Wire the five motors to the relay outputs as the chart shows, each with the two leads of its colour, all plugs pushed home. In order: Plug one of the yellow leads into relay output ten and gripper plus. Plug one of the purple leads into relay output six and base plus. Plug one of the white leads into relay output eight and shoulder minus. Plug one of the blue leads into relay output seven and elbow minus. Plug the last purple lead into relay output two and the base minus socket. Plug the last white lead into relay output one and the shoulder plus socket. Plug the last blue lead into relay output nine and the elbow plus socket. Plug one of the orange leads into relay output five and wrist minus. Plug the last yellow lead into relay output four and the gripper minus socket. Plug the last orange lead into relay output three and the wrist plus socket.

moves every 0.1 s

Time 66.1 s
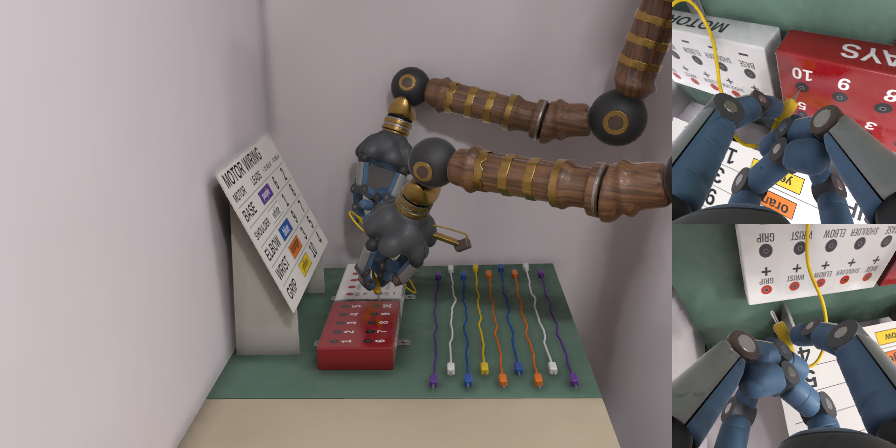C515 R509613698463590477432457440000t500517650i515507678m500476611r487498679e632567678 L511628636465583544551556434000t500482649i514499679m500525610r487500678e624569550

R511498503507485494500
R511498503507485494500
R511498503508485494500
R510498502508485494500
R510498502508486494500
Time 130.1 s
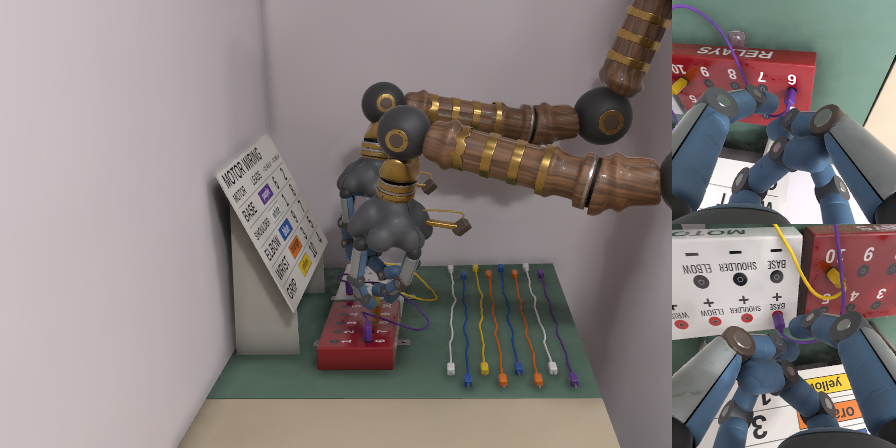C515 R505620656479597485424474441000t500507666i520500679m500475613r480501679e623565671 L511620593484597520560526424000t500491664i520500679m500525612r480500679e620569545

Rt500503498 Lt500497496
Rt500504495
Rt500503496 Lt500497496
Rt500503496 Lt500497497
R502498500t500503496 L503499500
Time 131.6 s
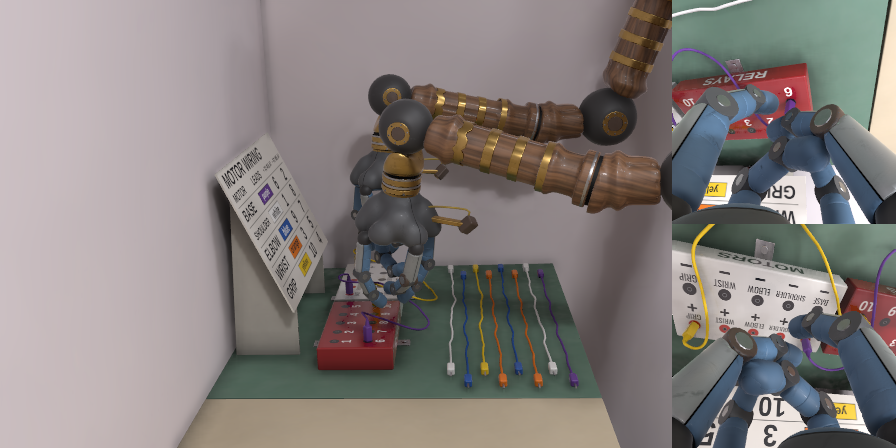C515 R516619668490599496439490421000t500510662i520500679m500475613r480500679e626566673 L517619591490598516541518410000t500491664i520500679m500525612r480500679e620569545

R526497524510486494500t500501500 L512498496495515498500t500497497
R526497524511485494500t500503496 L512497495495514499500
R527498524511485493500 L512497495495514499500t500497496
R527498524510486493500 L512498496495514498500
R527498524510486494500t500502498 L511499496495514498500
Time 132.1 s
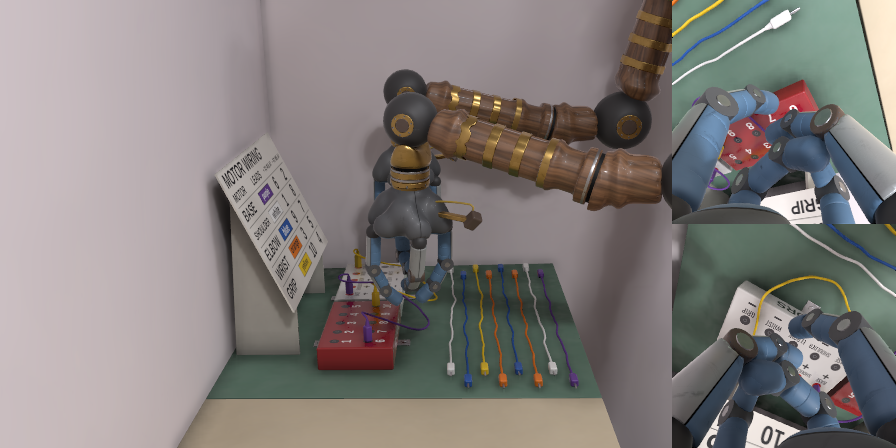C515 R530618682499599513463512408000t500511660i520500679m500475613r480500679e633568673 L523618588496600508514509401000t500489660i520500679m500525612r480500679e621569545

R527499524511485494500 L510500496495514498500
R527502524510486494500 L512502496495513499500
R527511524508488495500 L516509494496511499500
R528520525507491496500 L521517492497509499500
R528528524506494497500t500501500 L521525491498507499500t500499500
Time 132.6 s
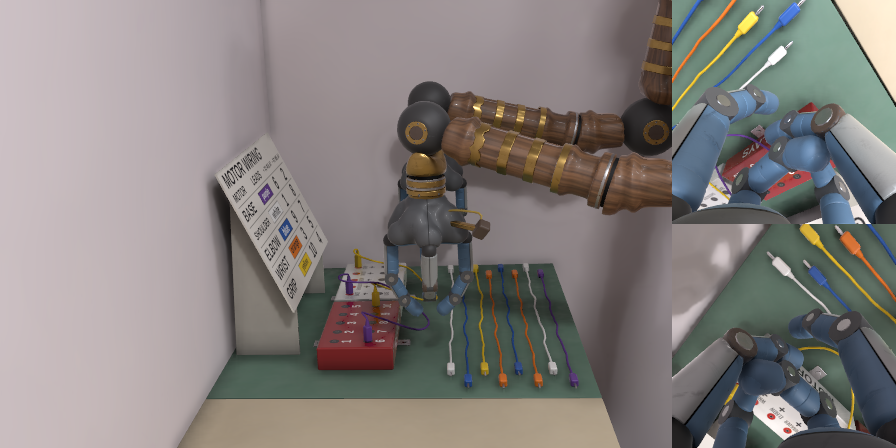C515 R545624697502596527486527405000t500512659i520500679m500475613r480500679e645571668 L531624585500600502493502400000t500489660i520500679m500525613r480500679e626570545

R526532523505495498500 L521531492498505500500t500500501
R521529519503496499500t500500501 L517527493499503500500
R515521513502498499500t500500501 L512519495499502500500t500500501
R508510507502499499500t500500501 L506510497t500500502
R503503501t500500501 Lt500499500
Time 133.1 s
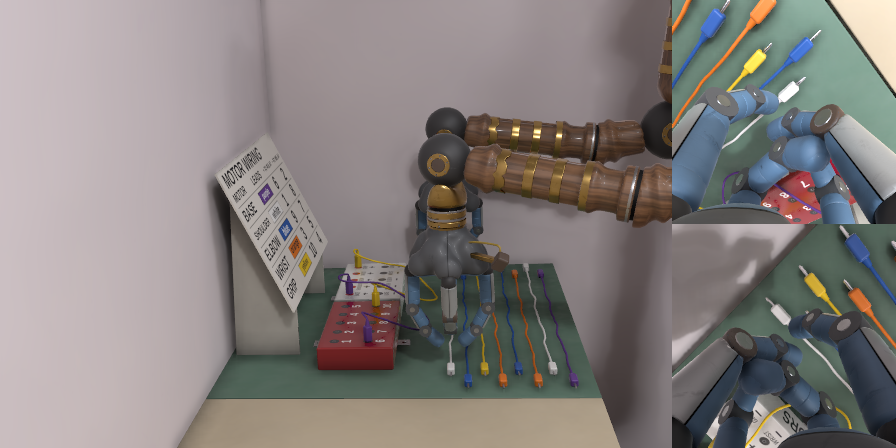C515 R552635705503595531491531405000t500510662i520500679m500475613r480500679e653572663 L538635583500600500488500401000t500491663i520500679m500525613r480500679e635572545

R501500499 Lt500497497
Rt500503496 Lt500497496
Lt500497496
hold
Rt500502498
R500500500
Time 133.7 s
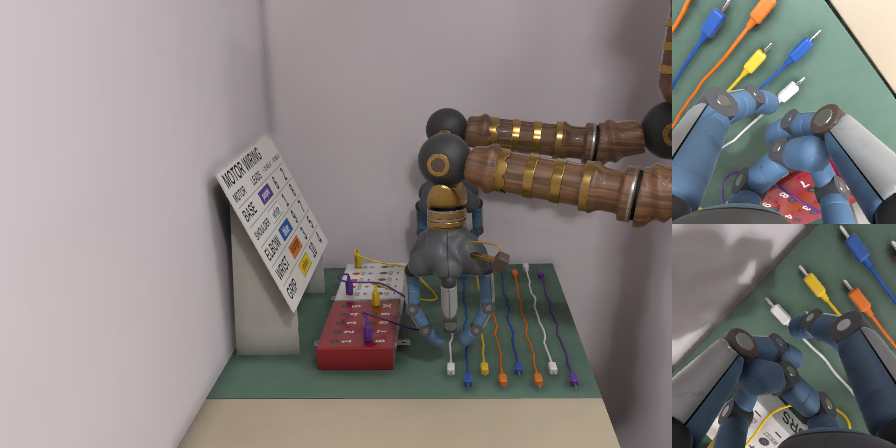C515 R553635705503595532491532406000t500511660i520500679m500475613r480500679e653572663 L538635583500600500488500401000t500489660i520500679m500525613r480500679e635572545

hold
hold
hold
R502511506500499501500t500501498 L500512500t500498498
R502522512 L499524500500501500500t500499499
R502521509500499500500t500501499 L499523500
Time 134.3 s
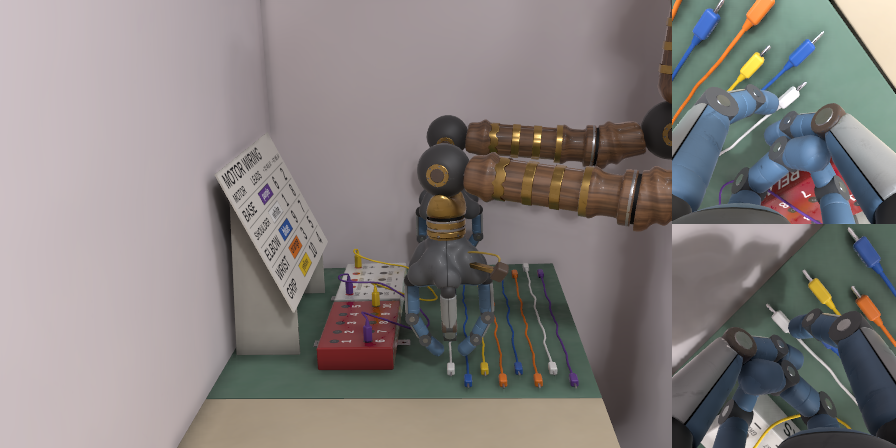C515 R553639707503595532492532406000t500512659i520500679m500475613r480500679e653572664 L538639583500600500488500401000t500488659i520500679m500525613r480500679e634572545

R501514503t500501500 L499515499
R501509499t500500501 L501509499t500500501
R501504499t500500502 L501504499t500499500
R501501499t500501500 L501501499t500498498
Rt500502497 L501500500t500498498
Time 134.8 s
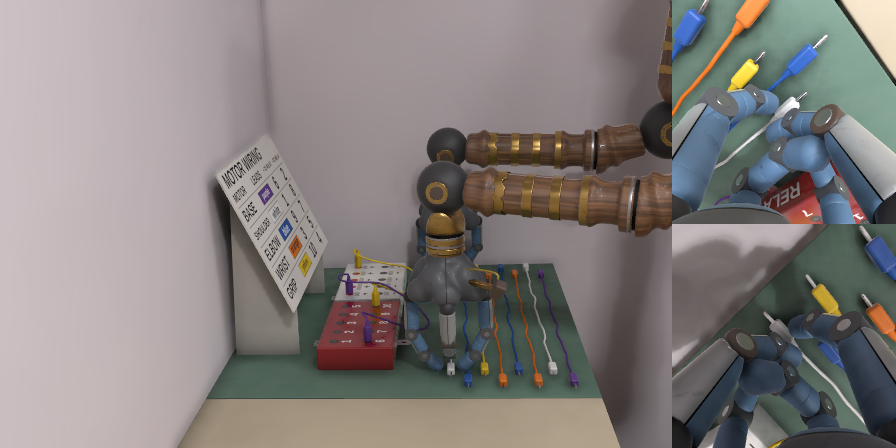C515 R552645709503595532493532405000t500510661i520500679m500475613r480500679e652572664 L537646583500600500487500401000t500490661i520500679m500525613r480500679e634572545

Rt500501498 Lt500498498
Rt500501498r500499499 Lt500498498
Rt500502497 Lr500501499
Lt500498498r499501499
Lt500498498
Ri500501499r500501500 L500500499r499500500
R501499500 Lt500499499
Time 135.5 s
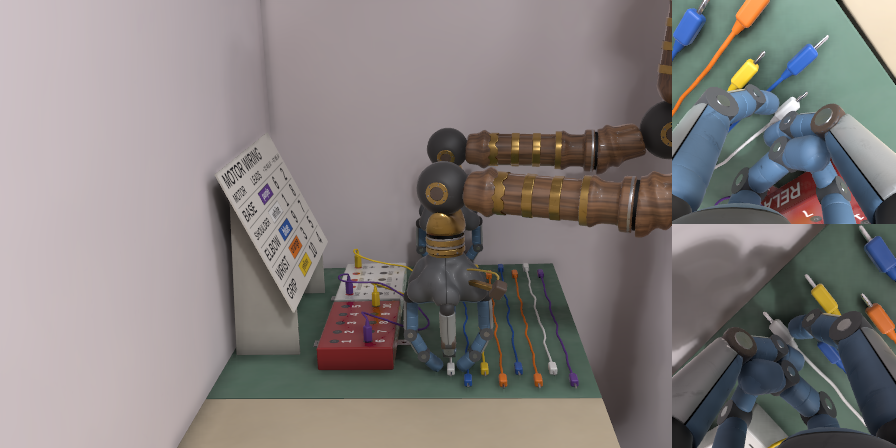C515 R552646709503595532493532405000t500512657i520500679m500475613r480500678e653572664 L537646583500600500487500401000t500488658i520500679m500525613r480501678e634572545

Li499500500
Rt500501500 Li499501499
Rt500501501i500499501 Lt500500501i499501499
Rt500500501
Rt500500501 Lt500500502
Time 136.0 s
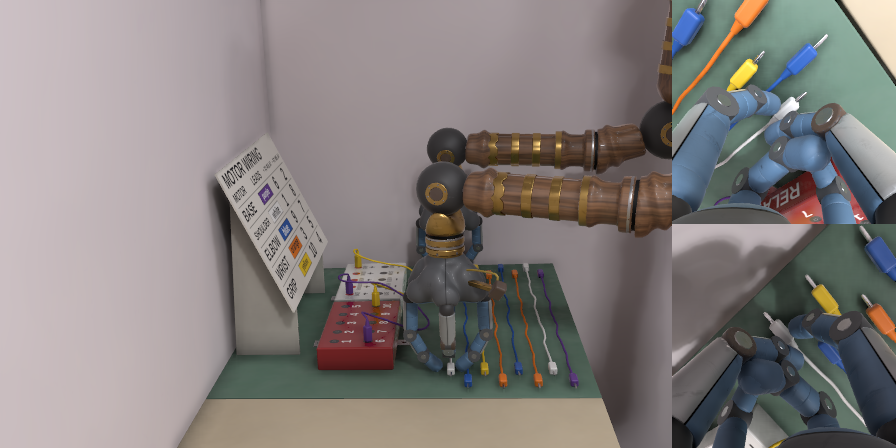C515 R552645709503595532493532405000t500512658i520500679m500475613r480500678e653572664 L537646583500600500487500401000t500489660i519501678m500525613r480501678e634572545

Rt500500502 Lt500492492i495499500r505499500
Rt500501500 Lt500493493
Rt500502498
Rt500501498 Lt500496495i493500497r506500498
Rt500501498 Lt500496495i493500497r507500498
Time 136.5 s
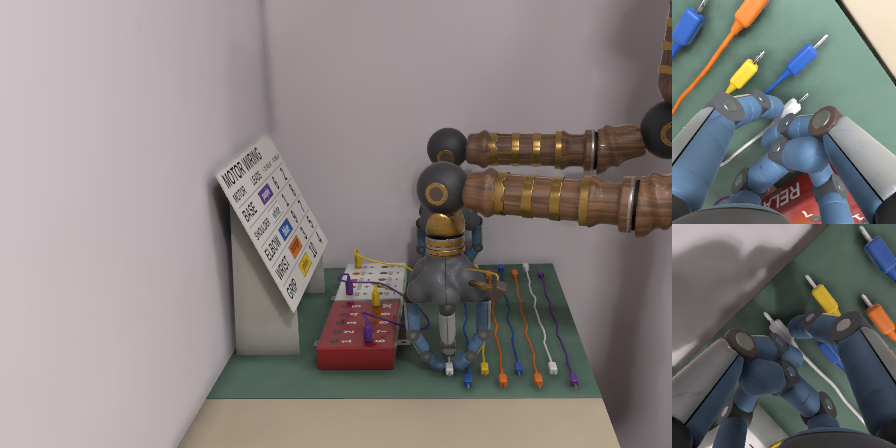C515 R553645709503595532493532405000t500511660i520500679m500475613r480500678e653572664 L537646583500600500487500401000t500485655i514500678m500524612r485500678e634572545

Rt500502498 Lt500496495i492500497
Rt500502497 Lt500496495i492500496r507501497
Rt500502497 Lt500496495r508501496
Lt500496495
hold
Rt500501500
hold
Rt500500501
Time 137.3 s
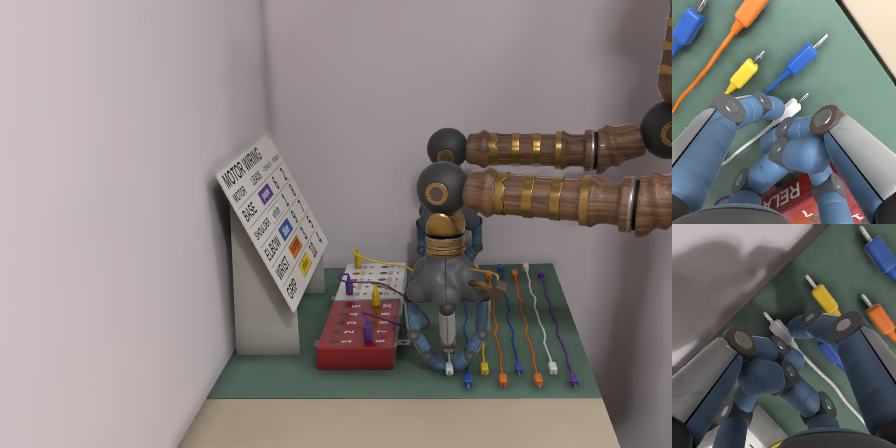C515 R553645709503595532493532405000t500512657i520500679m500475613r480500678e653572664 L537646583500600500487500401000t500483651i513500678m500525612r486500679e634572545

Rt500508492i495500499r505500500
Rt500508492
Rt500506494i494500498
Rt500505496i494500498r507500498
Rt500504495i493500497r507500497
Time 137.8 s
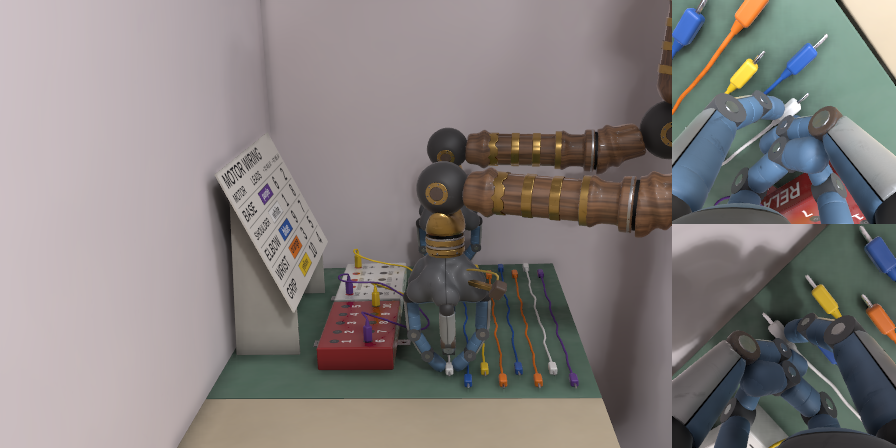C515 R552645709503595532493532405000t500516653i514500678m500477613r486500679e653572664 L537646583500600500487500401000t500483651i513500678m500524612r486500679e634572545

Rt500503496r508500497
Rt500503496i493501498
Rt500504495i493501497r507500496
hold
Rt500504495
hold
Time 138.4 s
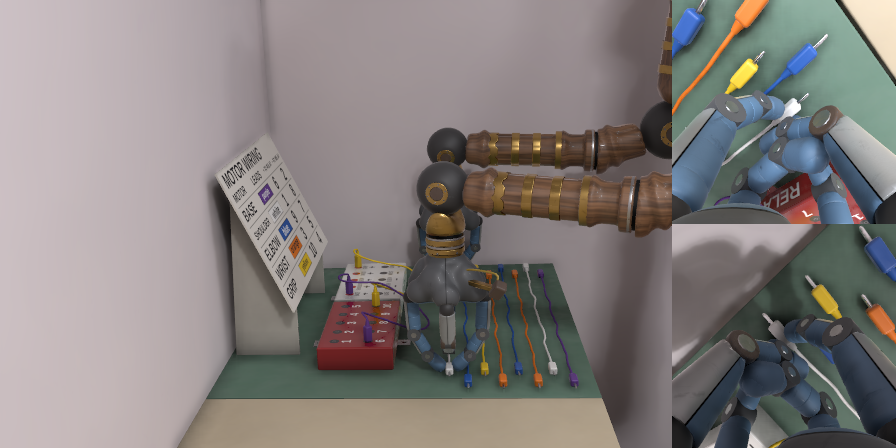C515 R553645709503595532493532405000t500517650i514500679m500476612r486500678e653572664 L537646583500600500487500401000t500483651i513500678m500524612r486500679e634572545

hold
R501496499 L501496500
R501490499 L501490499
R501475498498500500500 L501476498
R501462497496501500500 L501462497
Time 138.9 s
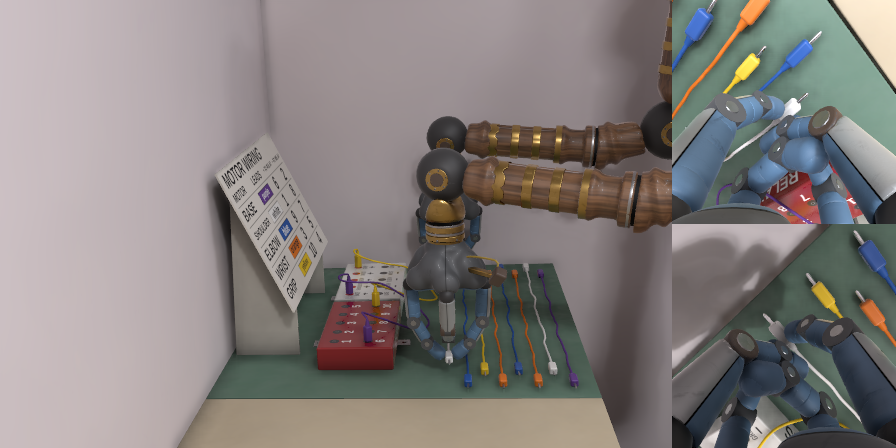C515 R552638708502595530492530405000t500517650i514501679m500476612r486500678e653572664 L537638582500600500487500401000t500483651i513500678m500524612r486500679e634572545

R500456497495501501500 L500456497
R498456497495501501500 L498457497
R489460498494501500500 L490461497
R478468498491501500500 L479467498
R467481498489501500500 L467481499
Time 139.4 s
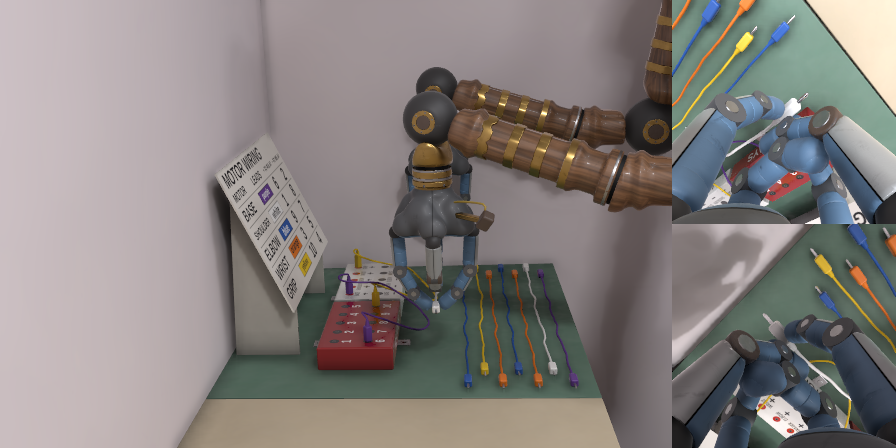C515 R548619706501598519490519402000t500517650i514501679m500476612r486500678e646571669 L532619581500600500487500401000t500483651i513500678m500524612r486500679e628571545

R459494499489502501500 L459494499
R457502499488502501500 L458503500
R461508498488501501500e466485528 L462510502e463488497
R473521497493501502500 L476522506
R487532496 L490532508
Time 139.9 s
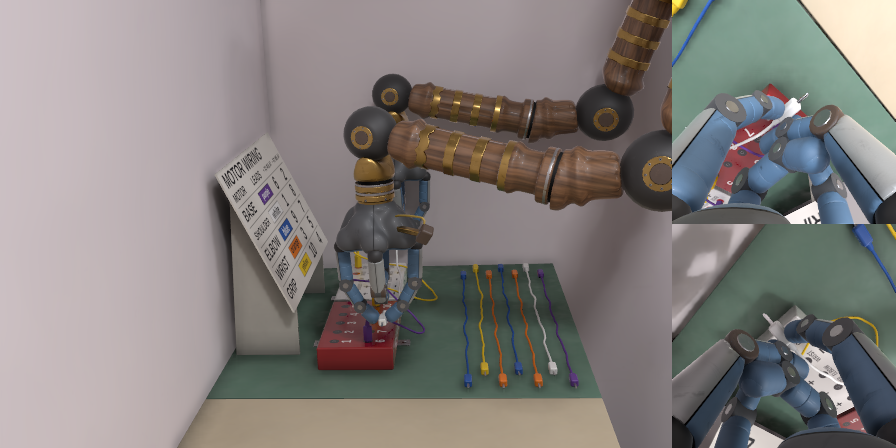C515 R527623704501600501488501401000t500517650i514501679m500476612r486500678e628565682 L511623582501600499487499401000t500483651i513500678m500525612r486500679e607565544

R495531494 L499531508
R498523496 L502523506
R500512498 L502512504
hold
hold
hold
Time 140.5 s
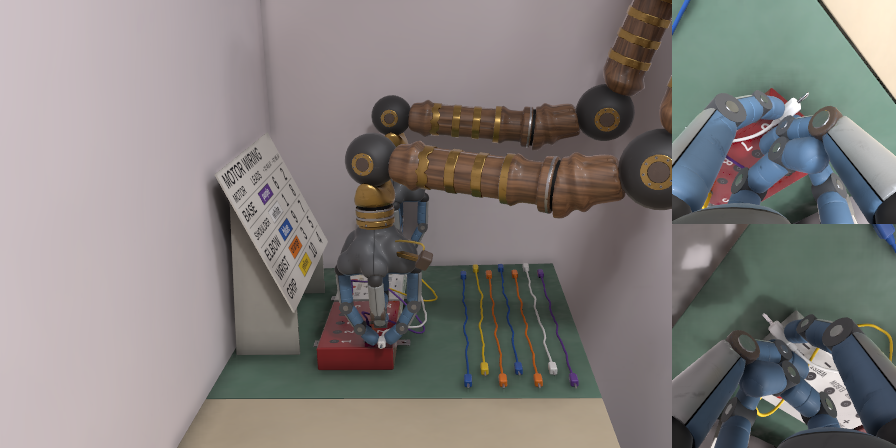C515 R525633703500600501488501401000t500517650i514501679m500476612r486500678e628565682 L511634585501600499487500401000t500483651i513500678m500524612r486500679e607564545

R501506499 L501506499
R501511500 L501511499
R501510501 L501510498
R501506501 L501506498
R501506501 L501506497
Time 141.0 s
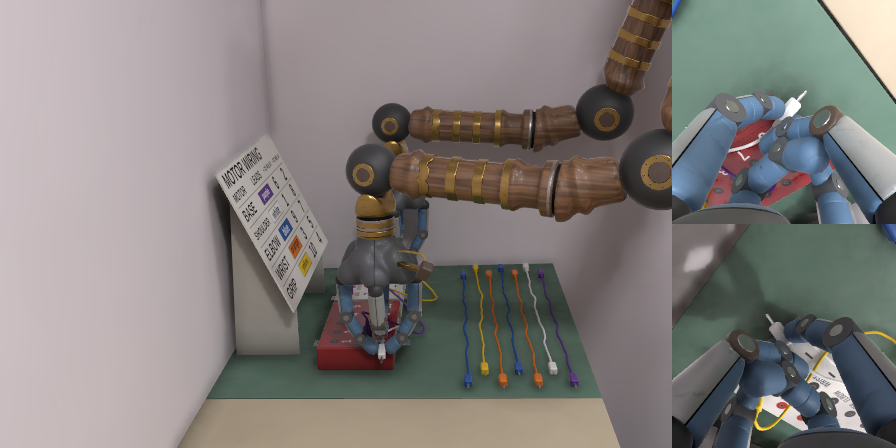C515 R525637703500600501488501401000t500517650i514500678m500476612r486500678e627565682 L511637585500600500487500401000t500483651i513500678m500524612r486501679e607565545

R501506501 L501507496
R501507501 L501507497
R501505501 L501506499
R502499500 L500499499
R501491500 L501491499
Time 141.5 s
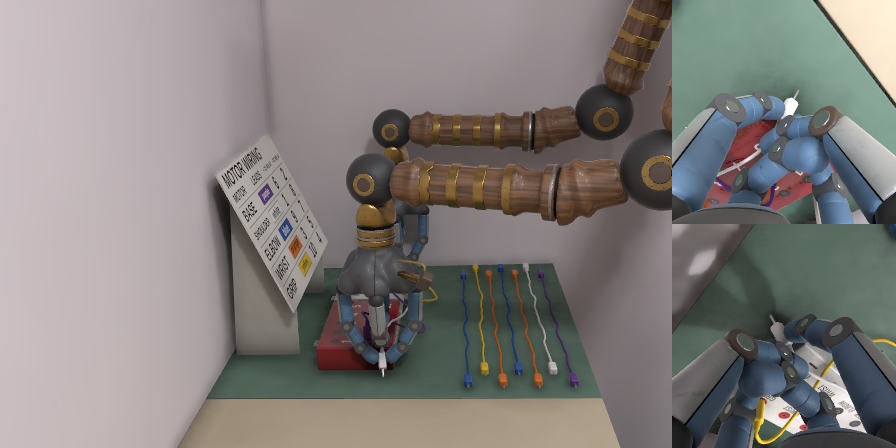C515 R525640704500600501488501401000t500517650i514500679m500475612r486499678e627565682 L510641583500600500487500401000t500483651i513501678m500524612r486502679e607565545

R501483498 L501483501
R501476495499501500500 L502477503501498501500
R502467488496505502500 L504470508505494501500
R503459483493510504500 L507465511509489502500
R503457479491513505500 L508463512510487502500
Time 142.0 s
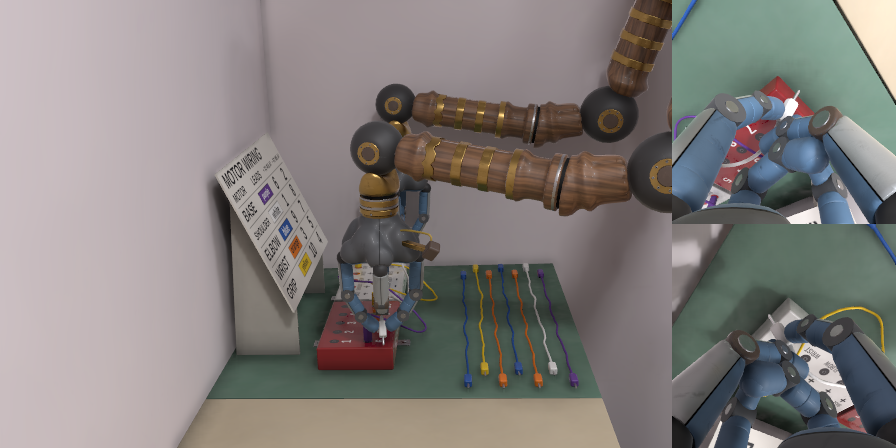C515 R525628701497600497482496402000t500517650i514501679m500476612r486500678e630566680 L511629587498600505494505400000t500483651i513500678m500524612r486501679e611566544

R501460478490513505500 L508465513510487502500
R498474477490513505500 L504472515511486502500
R495488477490514505500 L502481517511486502500
R492496476490514505500 L500490519511487502500
R491499474490513506500 L499496520511487503500
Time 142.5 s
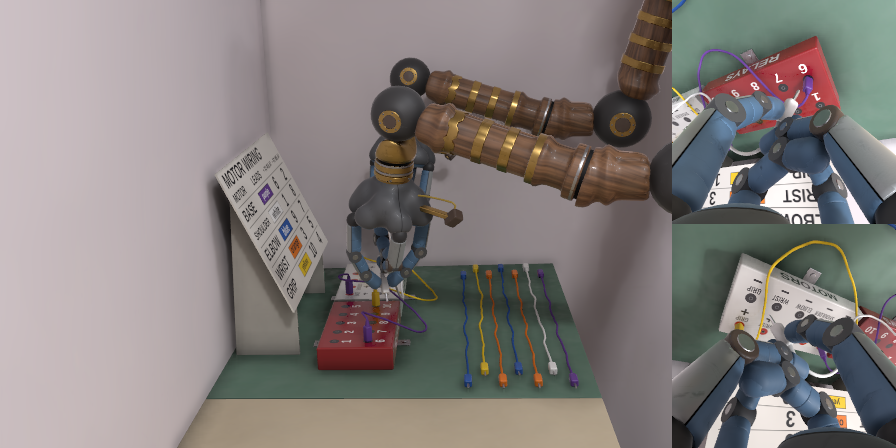C515 R524613688484597481459477412000t500517650i514501679m500476612r486500678e634568676 L513614596489597523519524405000t500483651i513500678m500525611r486501679e617568545

R491499473490513506500 L499499520511486503500
R492500474490514506500 L499500520511486503500
R493500474490514506500 L498500521511487503500
R492500473490513506500 L498501521511487503500
R492502475491513506500 L498502519511486504500
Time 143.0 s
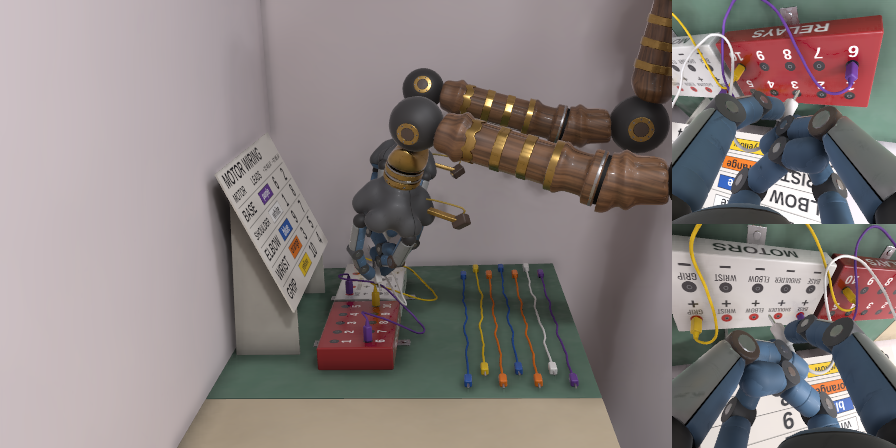C515 R518613671467589469440455434000t500517650i514501679m500476612r486500678e641570671 L511613609475589538542545421000t500483651i513500678m500524612r486501679e624570546

R493506477491513506500 L499506517511487504500
R495518482493510505500 L500518514508491503500
R497529487496506503500 L500530510505495502500
R499530494 L500531505502498501500
R501525498 L500525501
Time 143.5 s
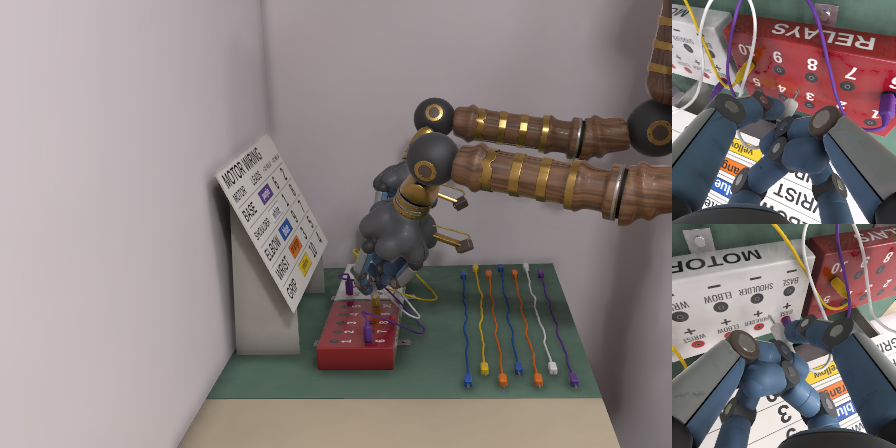C515 R514622663457583466434445449000t500517650i514501679m500476612r486500678e647571666 L510623616466583544551556434000t500483651i513500678m500524612r486501679e630571546

R501514500500500501500 L501514499
R502504500
hold
hold
R501502501 L500502497
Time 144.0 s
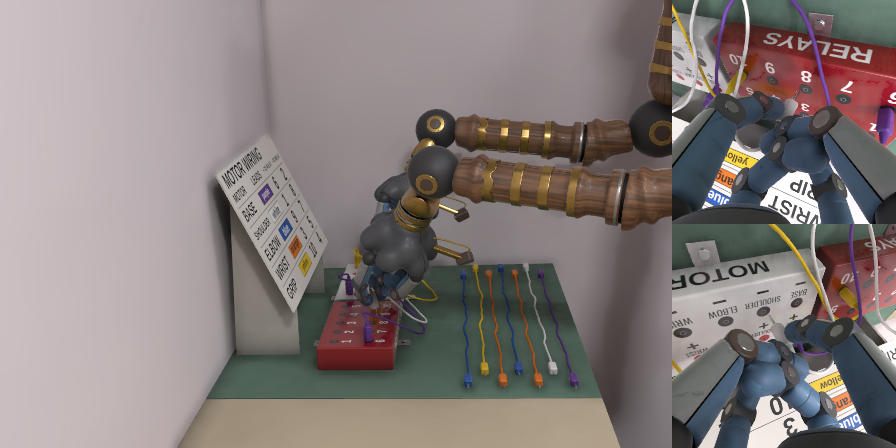C515 R515628663456583465434444449000t500517650i514501679m500475612r486500678e648571666 L509628616466583544551556434000t500483651i513500678m500524612r486501679e631571546

R501506503 L498505495
R500505502 L497505497
R498502500 L497503500
R498501499 L497501501
R498501499 L498501501
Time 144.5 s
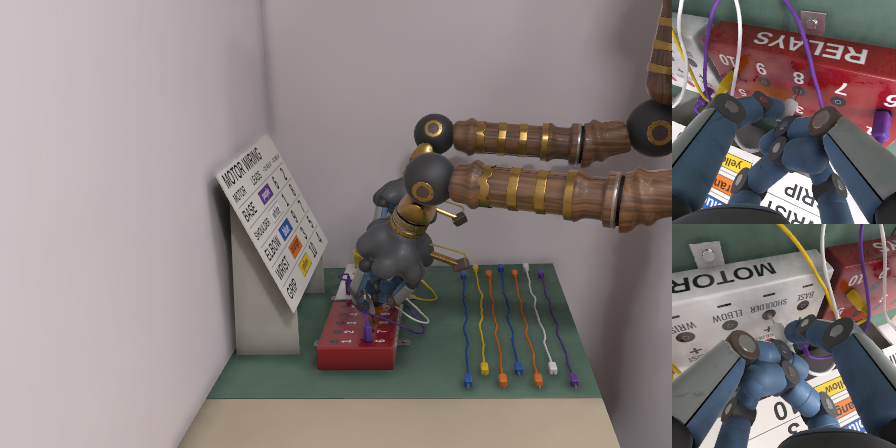C515 R514630664456583465434444449000t500517650i514501679m500476612r486500678e647571667 L508630616466583544551556434000t500483651i513500678m500524612r486501679e629571546

R498501499 L499501500
R499501499
R504501501 L504501497
R509501503501500499500 L508501495499500499500
R507500502504500495500 L506500496495500496500
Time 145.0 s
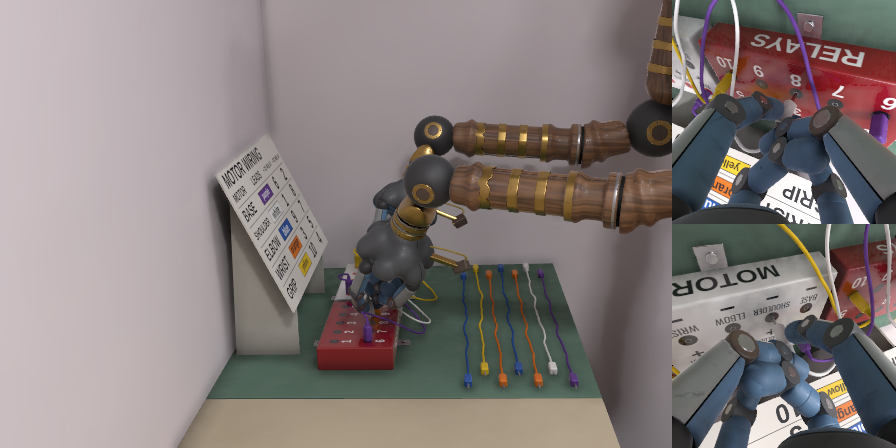C515 R515631664457584466434445449000t500518650i514501679m500476612r486501678e647571666 L508631615466583543551555434000t500483651i513499678m500525611r485500679e630571546

R501499499507500491500 L502500500491500493500
R497499498509500489500 L499500502489500491500
R497499498509500488500 L498499502488500491500
R499500497509500487500 L499499502488500491500
R499500498508500488500 L500499501489500492500
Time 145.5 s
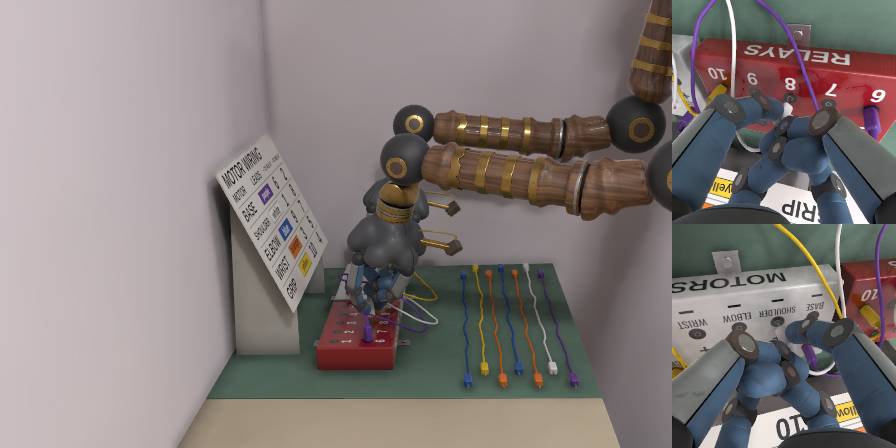C515 R514631664474595480425467442000t500518649i514502679m500476612r486501678e637569669 L508631615479594526558533426000t500483650i513499678m500524612r485499679e616567549

R500501498505500493500 L501501501493500495500
R501503500 L501504500
R502505500 L502505499
R503506500 L503506498
R503507500 L502507498
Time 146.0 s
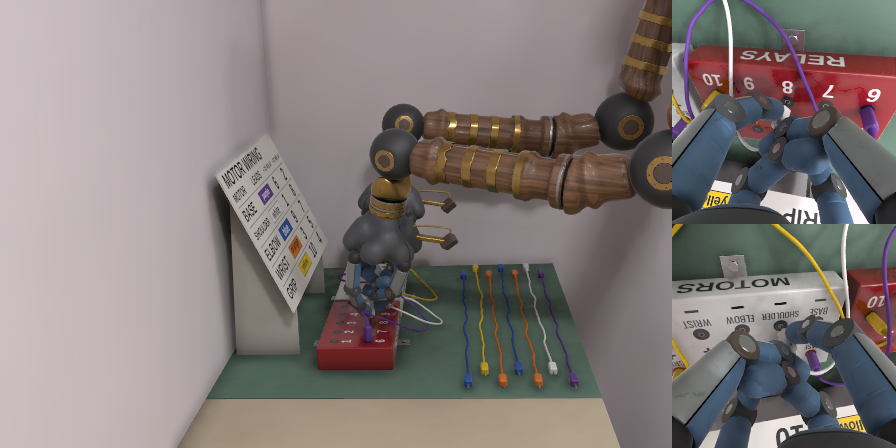C515 R515632664480597484424474441000t500518648i514502678m500476612r487501678e633568670 L509632615484597520559526424000t500482649i512499678m500524611r486500679e612566550

R502507501 L502507498
R502505501 L502505498
R503504501 L503505498
hold
hold
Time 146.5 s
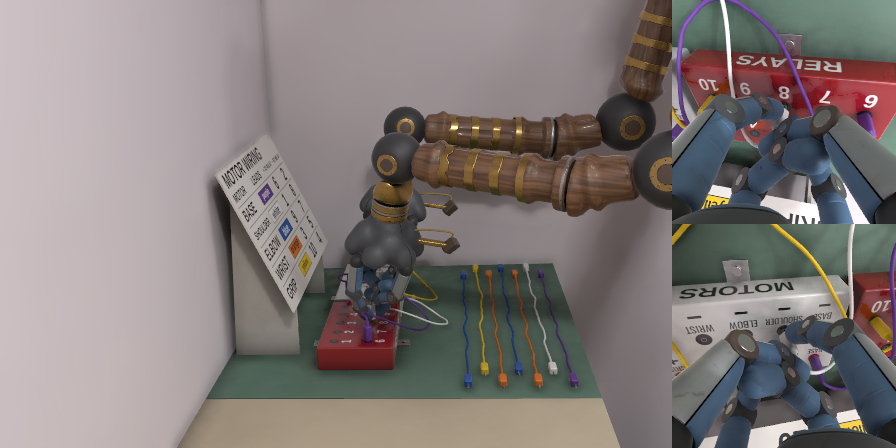C515 R515634665480597484424474441000t500518648i514502678m500476611r486501678e634568670 L509634614483596521559526424000t500482649i512498678m500525611r486499679e613566550

hold
hold
Lt500504505i504500500r496500500
hold
Lt500504505i504500500r496500500
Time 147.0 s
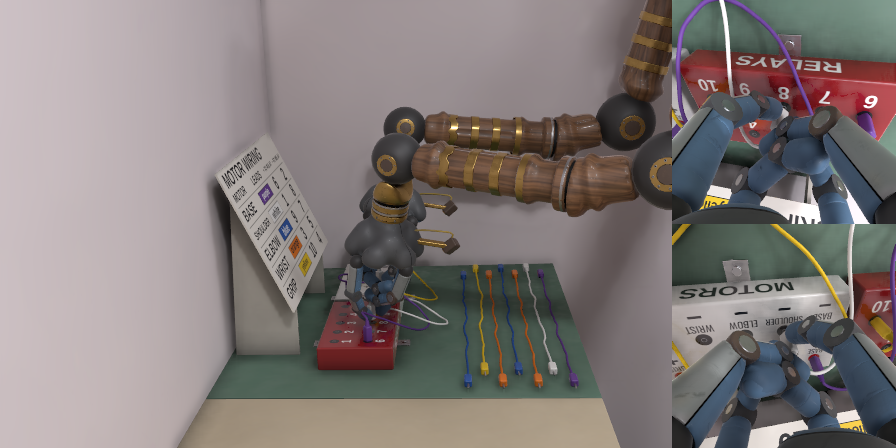C515 R515634665480597484424474441000t500518647i514502678m500476612r486501678e634568670 L509634614484596520559526424000t500483649i515498677m500524611r483499679e613566550

Li505500500r495500500
Li505501501r497500501
Lt500503506i503501501r499501500
Li501501501
Li500501501
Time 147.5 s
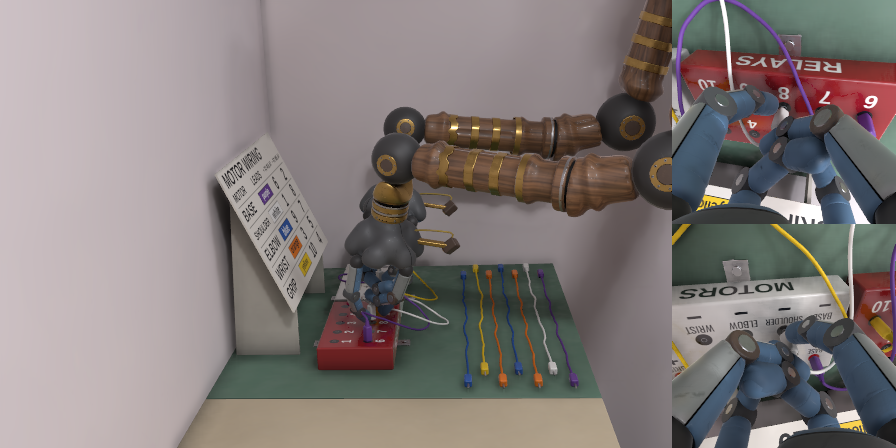C515 R515634665480597484424474441000t500519648i514502678m500476611r486501678e634568670 L509634614484597520559526424000t500483649i520499678m500525611r480500679e613566550

L501503499t500503507
Lt500504507
Lt500505508
Lt500508512
Rt500495509i504500500r496500500 Lt500510513
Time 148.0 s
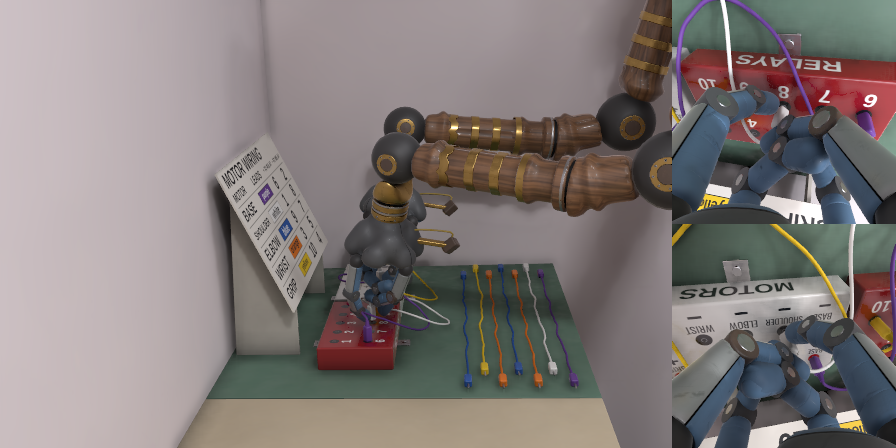C515 R515634665480597484424474441000t500518648i514502678m500476611r486501678e634568670 L509633614483596521559526424000t500484653i520500679m500524612r480500679e613566550

Lt500512512
Rt500496505i504500500r495500500 Lt500508507
Rt500495504i505500500r495500500 Lt500506504
Rt500496504i503499501r498500501 Lt500506503
Rr499499501 Lt500506503
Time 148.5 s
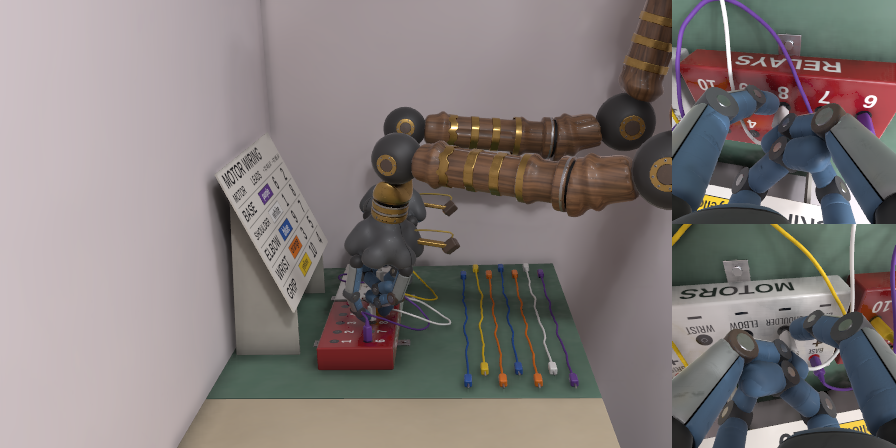C515 R515634665480597484424474441000t500516649i520501679m500475612r480501678e634568670 L509634614484597520559526424000t500486650i520500679m500525612r480500679e613566550

Rt500497505 Lt500505504
Ri500499500 Lt500502504
Lt500500505
hold
Rt500497506 Lt500502506
Lt500502506
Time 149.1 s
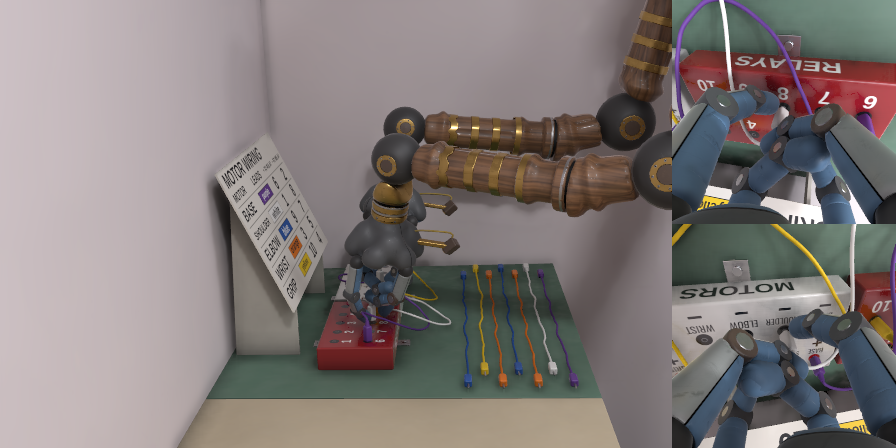C515 R515634665480597484424474441000t500517650i520500679m500475612r480500679e634568670 L509634614484597520559526424000t500484650i520500679m500525612r480500679e613566550

Rt500497507 Lt500503506
Lt500503506
Rt500496507 Lt500503507
Rt500493512 Lt500504509
R502506499t500490514 L501505500t500506510
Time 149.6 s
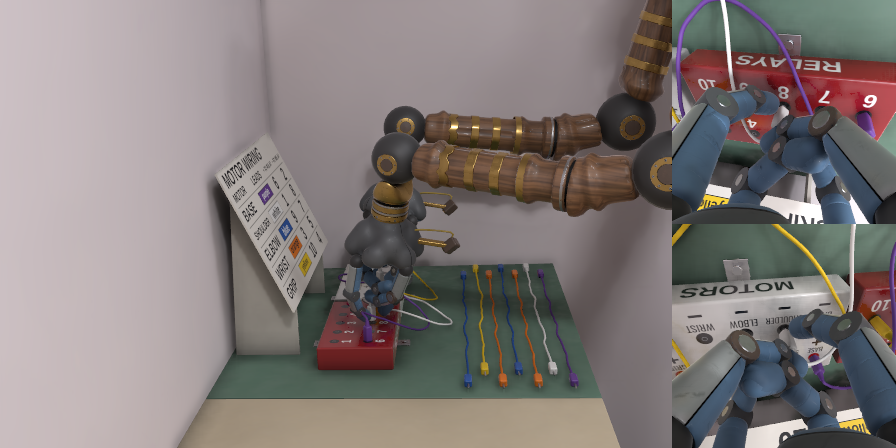C515 R515633665480597484424474441000t500516652i520500679m500476612r480500679e634568670 L509634614483596520559526424000t500483652i520500679m500524612r480500679e613566550

R502508499t500489512 L501508500t500507508
R501511499t500487510 L501510500t500510507
R500510499t500488506 L500510501t500511506
R501510499t500488506 L501509500t500512506
R503510500t500489506 L502508499t500511506
